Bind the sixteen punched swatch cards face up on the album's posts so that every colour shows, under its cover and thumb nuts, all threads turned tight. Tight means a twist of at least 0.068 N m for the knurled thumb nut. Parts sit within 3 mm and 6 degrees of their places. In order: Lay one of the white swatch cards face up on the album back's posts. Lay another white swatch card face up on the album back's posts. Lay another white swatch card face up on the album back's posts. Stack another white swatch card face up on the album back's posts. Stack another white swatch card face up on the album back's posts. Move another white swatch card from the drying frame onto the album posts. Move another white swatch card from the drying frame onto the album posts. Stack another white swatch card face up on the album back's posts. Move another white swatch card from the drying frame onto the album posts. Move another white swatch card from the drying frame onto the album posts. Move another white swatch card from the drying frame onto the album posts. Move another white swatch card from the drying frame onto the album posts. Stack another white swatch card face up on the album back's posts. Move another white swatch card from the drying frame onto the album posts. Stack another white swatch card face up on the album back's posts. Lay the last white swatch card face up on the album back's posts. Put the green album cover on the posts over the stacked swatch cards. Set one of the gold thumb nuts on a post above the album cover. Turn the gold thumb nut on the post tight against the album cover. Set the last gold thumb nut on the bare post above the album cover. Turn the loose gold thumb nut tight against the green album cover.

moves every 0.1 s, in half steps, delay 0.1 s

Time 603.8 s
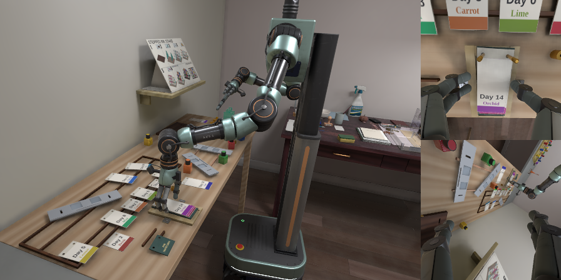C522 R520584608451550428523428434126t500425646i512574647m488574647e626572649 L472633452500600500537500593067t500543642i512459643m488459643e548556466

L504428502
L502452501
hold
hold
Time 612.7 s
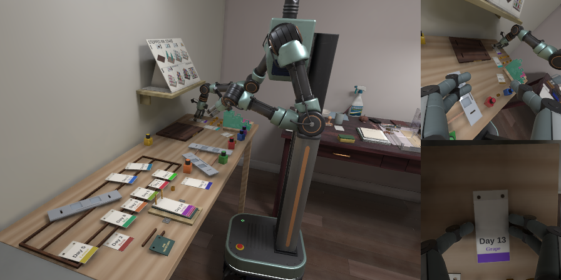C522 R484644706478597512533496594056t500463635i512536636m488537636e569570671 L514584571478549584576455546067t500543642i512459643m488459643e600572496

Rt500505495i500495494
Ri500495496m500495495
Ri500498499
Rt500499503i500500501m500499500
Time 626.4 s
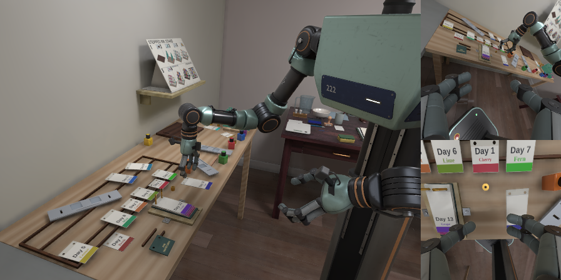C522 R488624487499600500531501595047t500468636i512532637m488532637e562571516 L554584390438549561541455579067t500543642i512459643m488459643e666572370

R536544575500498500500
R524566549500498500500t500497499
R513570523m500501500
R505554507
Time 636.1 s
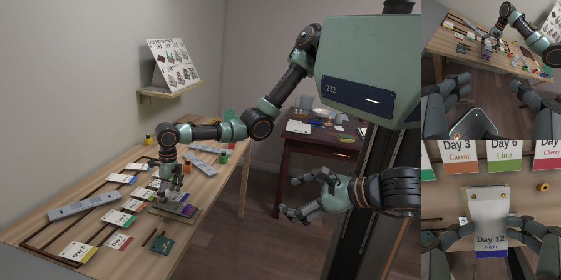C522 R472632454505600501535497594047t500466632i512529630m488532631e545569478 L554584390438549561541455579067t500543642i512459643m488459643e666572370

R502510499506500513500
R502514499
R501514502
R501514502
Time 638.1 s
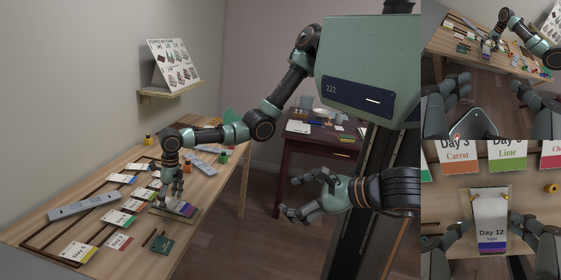C522 R472637453500600500536500593067t500457642i512541643m488541643e547571478 L554584390438549561541455579067t500543642i512459643m488459643e666572370

Rt500500499
R503492501497500499500t500499500
R506468501484498501500
R511440502471494503500
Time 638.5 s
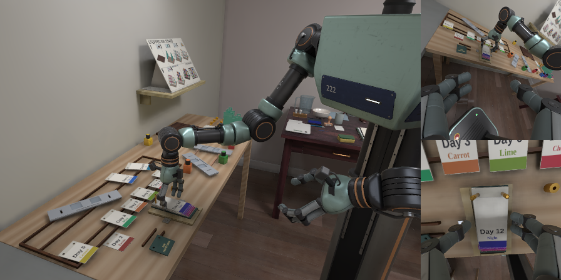C522 R472635453500600496536504593067t500457642i512541643m488541643e548571480 L554584390438549561541454579067t500543642i512459643m488459643e666572370

R531418496462492504500
R554412483461492503500
R576422473461492503500
R590434465459492504500
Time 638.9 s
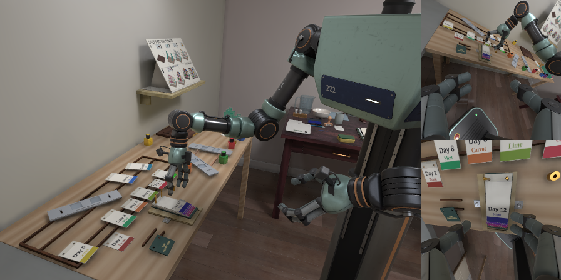C522 R482618449498595470530530591067t500457642i512541643m488541643e557575494 L554584390438550561541455579067t500543642i512459643m488459643e666572370

R594444465459492504500
R594446465461492503500
R594448465462494504500
R596448463460494505500
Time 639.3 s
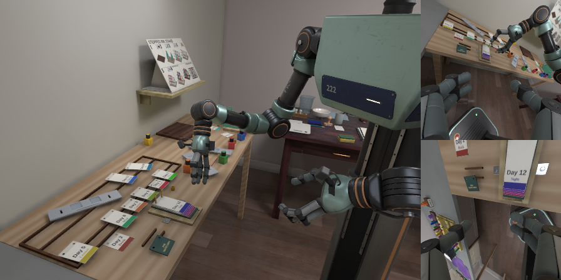C522 R501606441497583445524554580067t500457642i512541643m488541643e572577508 L554584390438549561541455579067t500543642i512459643m488459643e666572370

R594448465460494505500
R598446462458494507500
R595446462460494508500
R593448463461494507500
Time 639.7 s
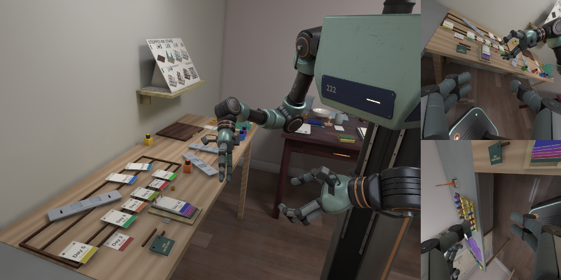C522 R521595433495564423517576563067t500457642i512541643m488541643e589574519 L554584390438549561541455579067t500543642i512459643m488459643e666572370

R588450466468496507500
R581454466476498504500
R564464473487498502500
R547474480496498501500
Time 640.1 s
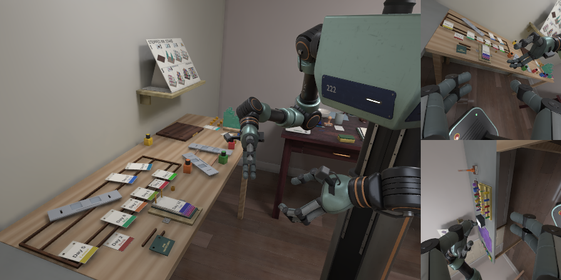C522 R537585426495550413513586549067t500457642i512541643m488541643e606572518 L554584390438549561541455579067t500543642i512459643m488459643e666572370

R525484488
hold
hold
hold
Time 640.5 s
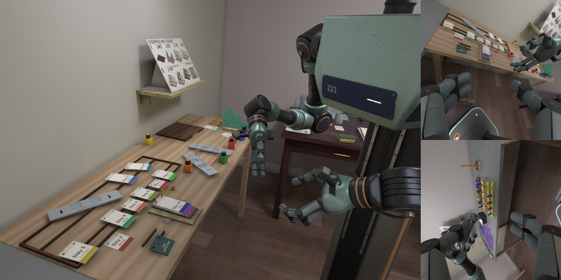C522 R540583425495550413513586549067t500457642i512541643m488541643e610573514 L554584390438549561541455579067t500543642i512459643m488459643e666572370

hold
hold
hold
R500500500
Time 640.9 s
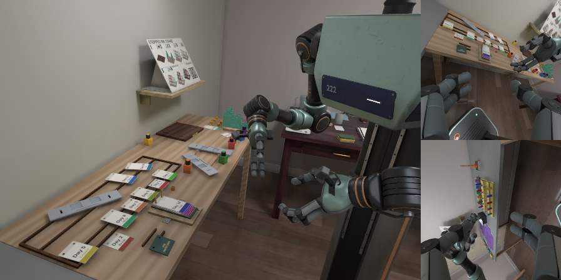C522 R540584425495550413513586549067t500457642i512541643m488541643e610573514 L554584390438549561541455579067t500543642i512459643m488459643e666572370

hold
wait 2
B501499498
B503497491
B507494482
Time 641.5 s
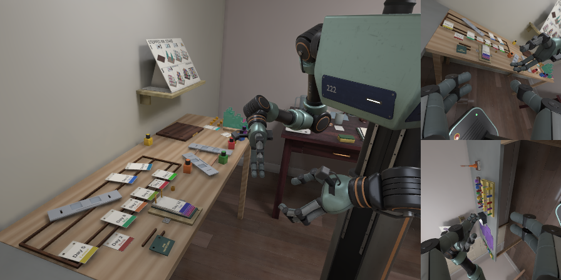C522 R540584425495550413513586549067t500457642i512541643m488541643e610573514 L554584390438549561542455579067t500543642i512459643m488459643e665572370

B511490471
B514486461
B517482452
B520480445
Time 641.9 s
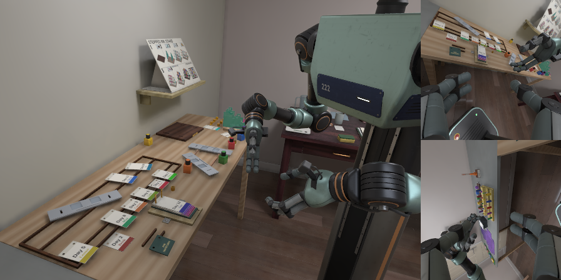C522 R534584435487550414517586548067t500457642i512541643m488541643e611573518 L544584399444549567549455574067t500543642i512459643m488459643e651572369

B523477438
B524475431
B526473426
B528471420
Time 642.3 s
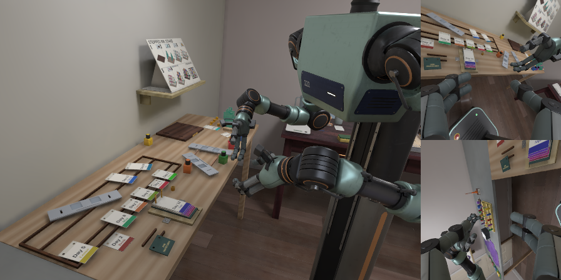C522 R522584458472550418526586544067t500457642i512541643m488541643e615573526 L526584421458549576562454564067t500543642i512459643m488459643e624572371

B529470418
B529468414
B529468414
B529469417
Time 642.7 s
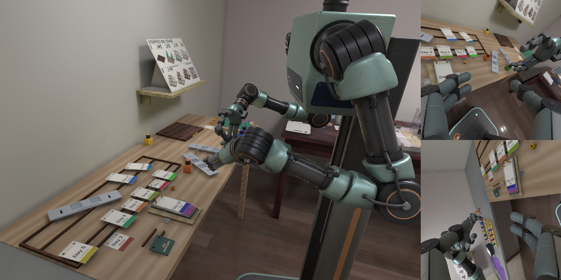C522 R515584490453550427536586536067t500457642i512541643m488541643e621573534 L509584453477549584575454548067t500543642i512459643m488459643e593572381

B529469417
B527471421
B526473425
B524475432
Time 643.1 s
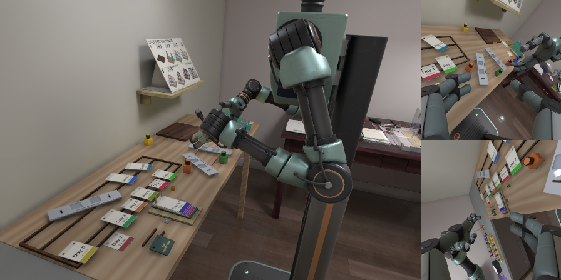C522 R516584526436550442544586525067t500457642i512541643m488541643e628573540 L501584491499550587585455527067t500543642i512459643m488459643e567572398

B522477438
B519481447
B516484454
B513487463
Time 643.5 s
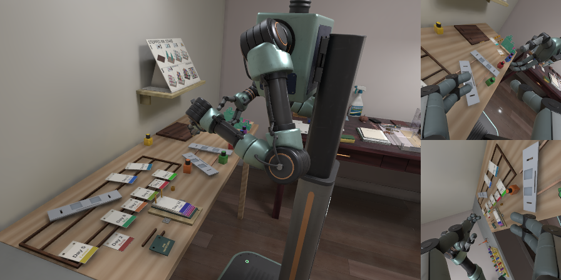C522 R520584546428550452547586519067t500457642i512541643m488541643e634573543 L501584514512550586588455514067t500543642i512459643m488459643e550572413

B509491473
B506494483
B503498492
hold
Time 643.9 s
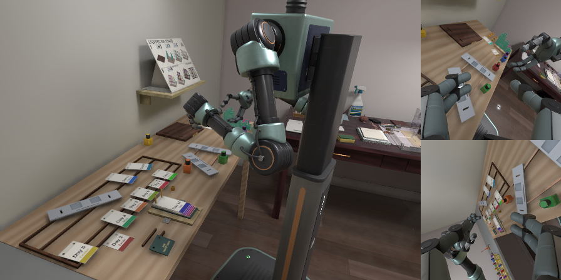C522 R524584555425550457548586515067t500457642i512541643m488541643e637573544 L502584524518550585589455508067t500543642i512459643m488459643e545572419

hold
hold
hold
hold
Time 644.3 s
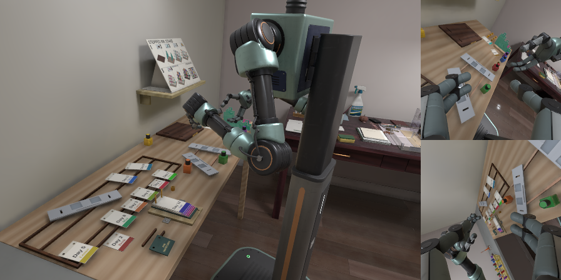C522 R524584554425550457548586516067t500457642i512541643m488541643e636573543 L502584523518549585589455508067t500543642i512459643m488459643e545572418

L476508495486494492500t500498497i500504495m500504495
L450520487474488487500t500495494i500503497m500503497
L423530480467484483500t500492499i500505500m500505500
L411538477467482483500t500500499i500502496m500502496
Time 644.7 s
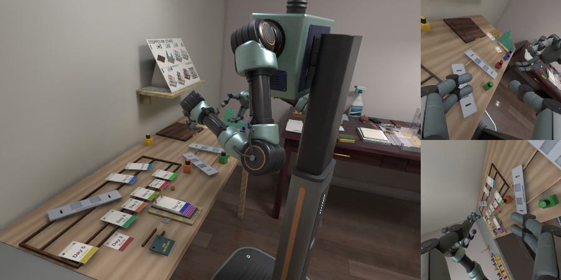C522 R524584554425550457548586515067t500457642i512541643m488541643e636573543 L496587522517558580585451518060t500539639i512462640m488462640e533573418

L403540475466480485500t500498498i500501499m500501499
L405540475466478487500t500491499i500507498m500507498
L407538477468478487500t500502499i500499498m500499498
L407540475468478489500t500501500i500500499m500500499
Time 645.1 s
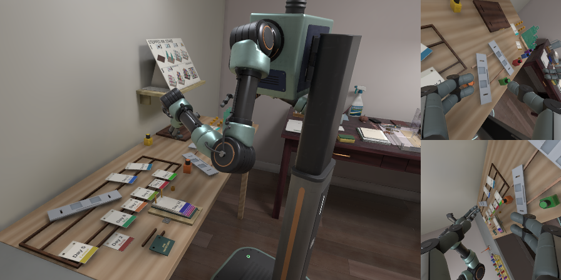C522 R524584554425550457548586515067t500457642i512541643m488541643e636573543 L476596517514574566575449541049t500533638i512466638m488466639e515573420

L407540475468476489500t500495498i500504498m500504498
L407540475468476491500t500501499i500499500m500499500
L407538477468476493500t500503498i500497499m500497499
L407538477468474495500i500496500
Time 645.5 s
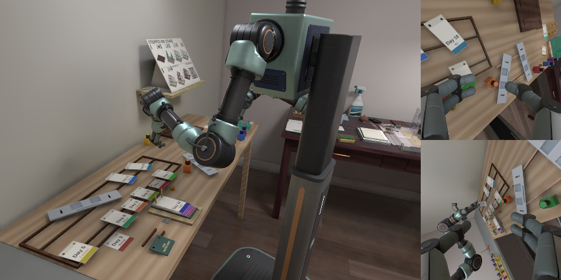C522 R524584554425550457548586515067t500457642i512541643m488541643e636573543 L456605511511586550562455564049t500533636i512467637m488467637e503573430

L411538477470474495500t500503499
L411540477470474497500m500499500
L409540477470474499500
L409540477470472499500
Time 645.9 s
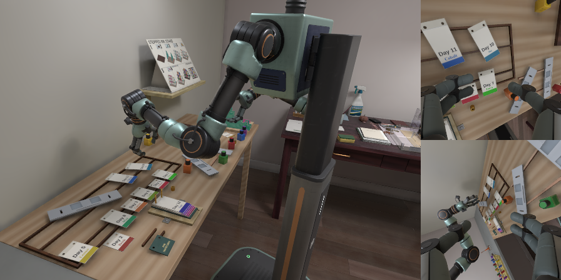C522 R524584554425550457548586515067t500457642i512541643m488541643e636573543 L436613506507595532547469583056t500537635i512464637m488463636e494572443

L411544477470472501500
L417552480470472503500
L438562486470472505500
L458570489472472507500
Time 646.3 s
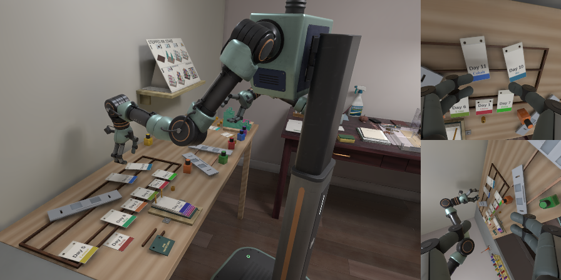C522 R524584554425550457548586515067t500457642i512541643m488541643e636572543 L418624501504599512529487595057t500537635i512464637m488463636e485567456

L480564495480480507500
L492548498490490504500
L500524498
L502508500498500502500
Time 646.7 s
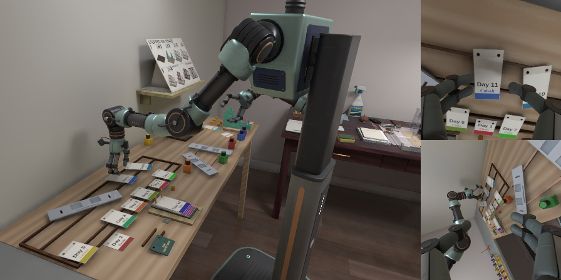C522 R524584554425550457548586515067t500457642i512541643m488541643e637572543 L413636500501600500517500598057t500537635i512464637m488463636e483565463

L502500500
hold
hold
hold
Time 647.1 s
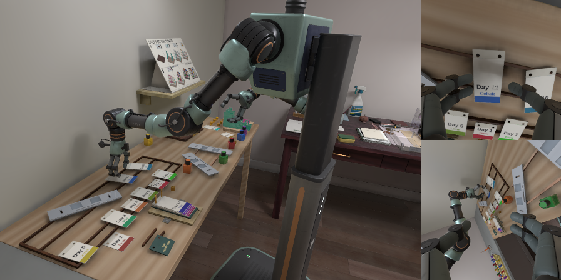C522 R524584554425550457548586515067t500457642i512541643m488541643e637572543 L413636500500600500518500598057t500537635i512464637m488463636e483565464

hold
L504514492
L504528488
L504530490
L502520496
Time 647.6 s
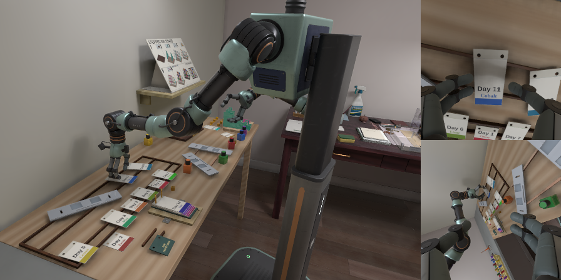C522 R524584554425550457548586515067t500457642i512541643m488541643e637572543 L414640498500600500518500598057t500537635i512464637m488463636e483565463

L502514500
L502510500
hold
hold
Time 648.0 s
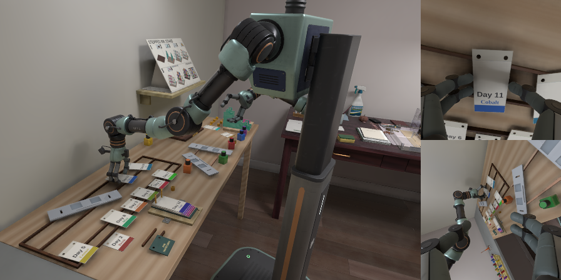C522 R524584554425550457548586515067t500457642i512541643m488541643e637572543 L414644498500600500518500598057t500537635i512464637m488463636e483565464

hold
Lt500495495i500505494m500505494
Lt500495494
Li500504495m500505495
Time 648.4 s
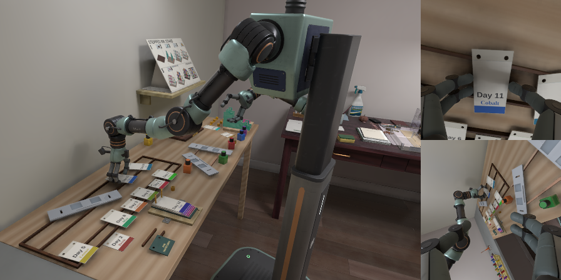C522 R524584554425550457548586515067t500457642i512541643m488541643e637572543 L414644498500600500518500598049t500534632i512468632m488468632e483565464

Lt500499499i500499500m500499500
Lt500501504i500500501m500500501
hold
Lt500499502i500502499m500503499
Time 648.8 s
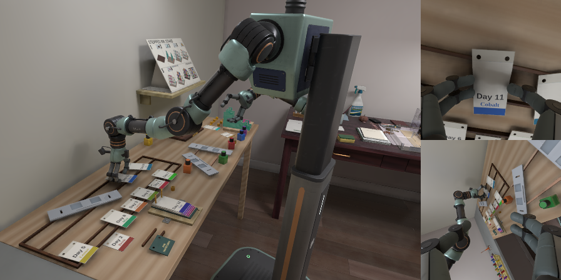C522 R524584554425550457548586515067t500457642i512541643m488541643e637572543 L414644498500600500518500598050t500535633i512467632m488467632e483565464

Lt500498499i500502498m500503498
hold
L502494500
L502484500t500498498i500502500
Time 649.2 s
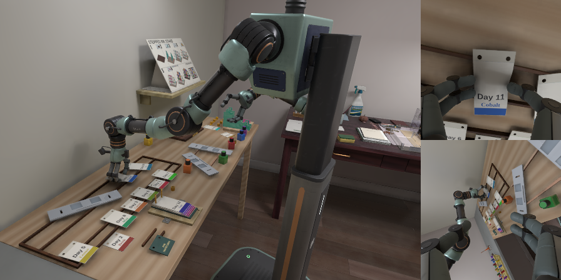C522 R524584554425550457548586515067t500457642i512541643m488541643e637572543 L414644498500600500518500598048t500534633i512469631m488469631e483565464

L502474498
L502458498
L502442500
L502434500
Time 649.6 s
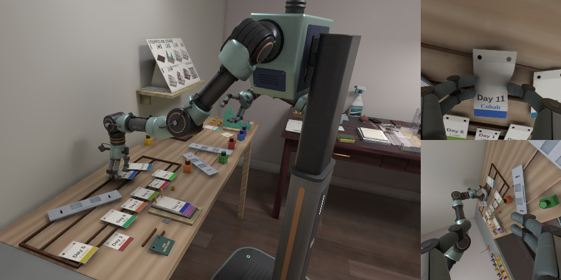C522 R524584554425550457548586515067t500457642i512541643m488541643e637572543 L414637498500600500518500598047t500534632i512469631m488469630e484566462

L502432500
L502446500
hold
L502492498
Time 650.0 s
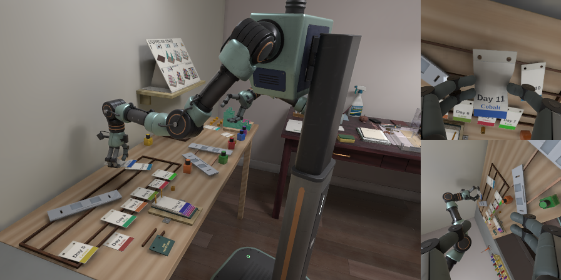C522 R524584554425550457548586515067t500457642i512541643m488541643e637572543 L414625498500600500518500598047t500534632i512469631m488469630e484566460

hold
hold
L525498481500502502500
L551496462500506502500
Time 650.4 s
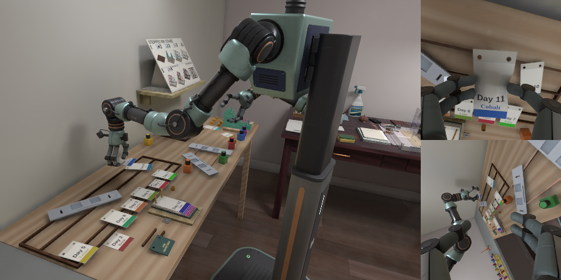C522 R524584554425550457548586515067t500457642i512541643m488541643e637572543 L415625497500600500518500598047t500534632i512469631m488469630e485567458

L574496444498508502500
L584494435498508502500
L592496429496508500500
L590496431496508500500
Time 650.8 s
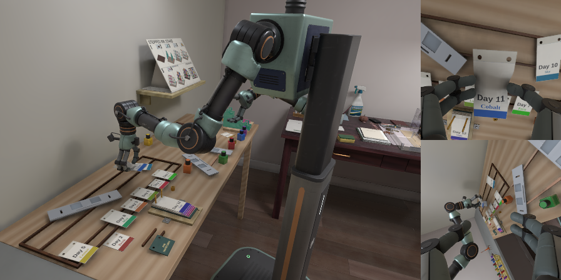C522 R524584554425550457548586515067t500457642i512541643m488541643e637572543 L431625485498600498524502597047t500534632i512469631m488469630e498573440

L592498431498508500500
L590496433498508500500
L590496431498508500500
L588496431498506500500
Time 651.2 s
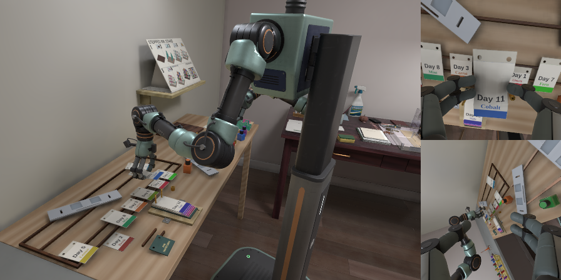C522 R524584554425550457548586515067t500457642i512541643m488541643e636573544 L450624470497600496529504596047t500534632i512469631m488469630e509570417

L590496431496506500500
L590498431496508500500
L584508437498508500500
L572518446
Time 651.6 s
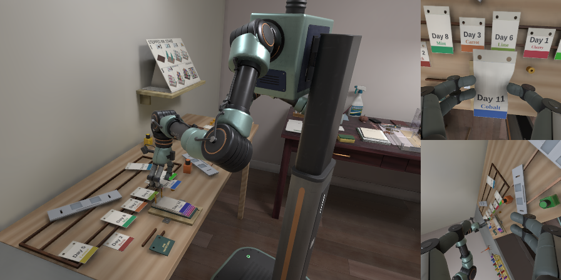C522 R524584554425550457548586515067t500457642i512541643m488541643e636573544 L468624456495600494534507594047t500534632i512469631m488469630e515555395

L551530464500502498500
L527534481
L510524494
hold
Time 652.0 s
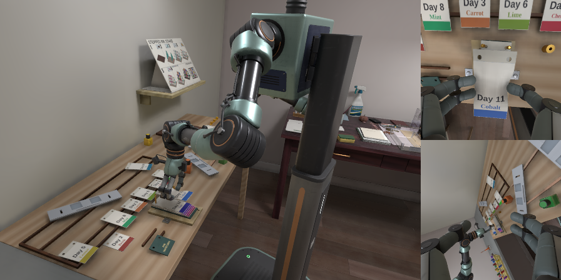C522 R524584554425550457548586515067t500457642i512541643m488541643e636573543 L475630451496600495535506593047t500534632i512469631m488469630e520551391

hold
hold
L502500500
hold
hold
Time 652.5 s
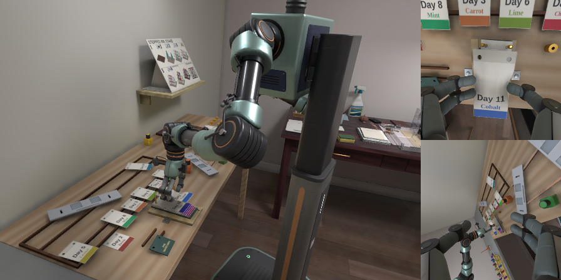C522 R524584554425550457548586516067t500457642i512541643m488541643e636573543 L475631451496600495535506593047t500534632i512469631m488469630e520551391

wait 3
L500498502
hold
L500498502
hold
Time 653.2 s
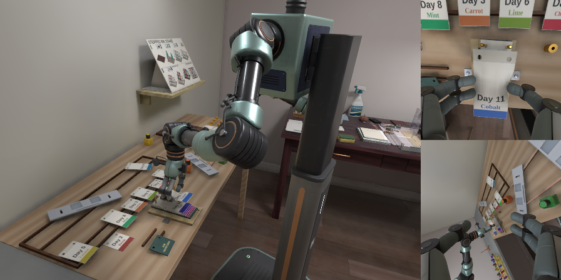C522 R524584554425550457548586515067t500457642i512541643m488541643e636573543 L475631451496600494535506593047t500534632i512469631m488469630e520552391

hold
L492500504496502500500
L482500509494502498500
L480500511494502496500
L486500508496502496500
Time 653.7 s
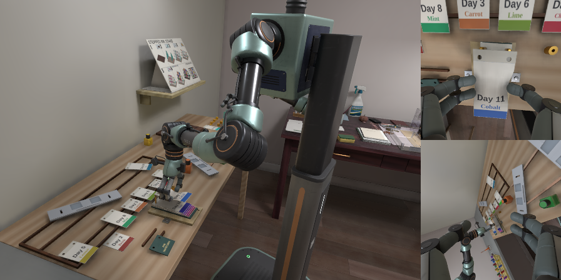C522 R524584554425550457548586516067t500457642i512541643m488541643e636573543 L473631452497600492536508593047t500534632i512469631m488469630e521557396

L492504504
L498506502
L500506500
L500502500498500498500
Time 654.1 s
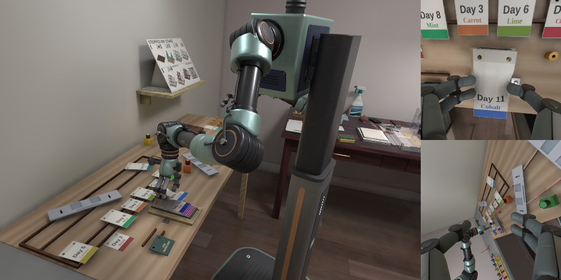C522 R524584554425550457548586515067t500457642i512541643m488541643e636573543 L471632453499600491537509593047t500534632i512469631m488469630e521559398

L502500502
L502498502498500498500
L502498500500500498500
L502498498
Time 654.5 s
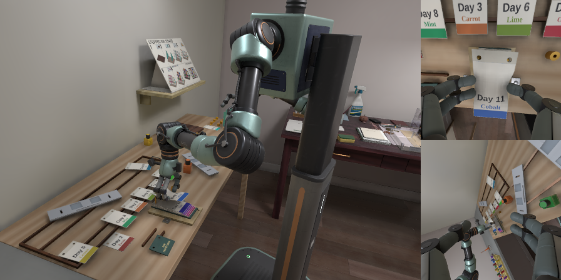C522 R524584554425550457548586515067t500457642i512541643m488541643e636573543 L471632453500599489537510592047t500534632i512469631m488469630e521560399

hold
L500500498
L500502500
L500502502498500498500
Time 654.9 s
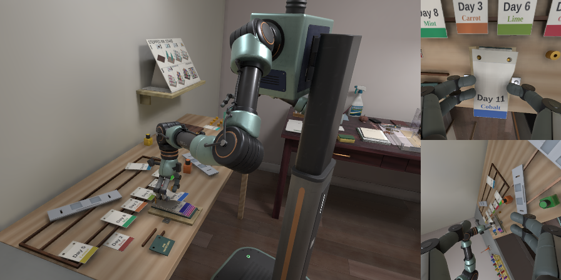C522 R524584554425550457548586515067t500457642i512541643m488541643e636573543 L471632453500599490537509592047t500534632i512469631m488469630e521560399

hold
hold
hold
hold
